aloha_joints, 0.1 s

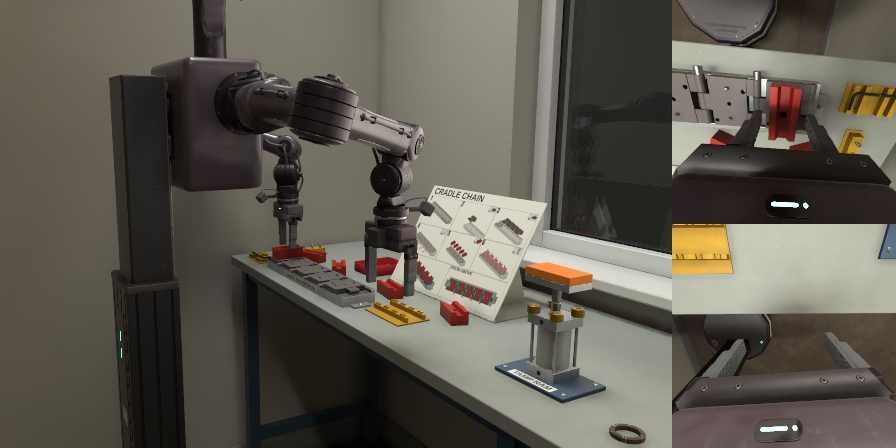R joints 106 98 -121 131 -80 -11 -61, 283 -369 138, -1 0 -100, 7 -100 0, 110. L joints 74 72 -95 112 -72 -12 128, 384 324 85, 0 0 -100, 1 100 0, 60. Torso joints 789. Base. Camera -405 -1378 471, 48 86 -17, 87 -49 0
[1.287, 1.252, -1.664, 1.951, -1.263, -0.216, 2.231, 0.55, 1.849, 1.712, -2.106, 2.290, -1.404, -0.198, -1.070, 1.00, 0.789, 0.000, 0.000, 0.000]

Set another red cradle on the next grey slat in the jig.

[1.314, 1.244, -1.650, 1.919, -1.295, -0.187, 2.101, 0.55, 1.849, 1.711, -2.106, 2.289, -1.403, -0.197, -1.069, 1.00, 0.789, 0.000, 0.000, 0.000]
